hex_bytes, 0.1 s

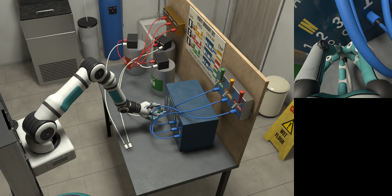R 88 1342 1323, 89 41 19, -40 91 -9, 13, tips 0 -15 142, 13 -4 141, 10 11 142, -10 11 142, -13 -4 140. Base. Camera 1452, 0 68 74, 100 0 0

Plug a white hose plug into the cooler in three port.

8707FA80D800800800ECA800800800800800800800800800800800800800800800800800800
